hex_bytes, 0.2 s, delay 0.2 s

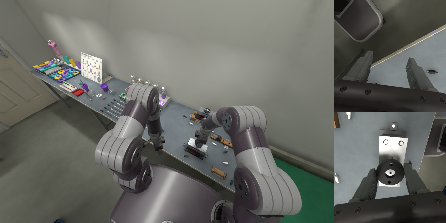R 220 722 341, 0 100 0, -26 0 -96, 55. L -63 739 307, 0 100 0, -31 0 95, 70. Base. Camera 867, 0 76 65, 100 0 0

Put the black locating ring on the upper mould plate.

8057FC8587F48047F0853800800800800800800416800800800
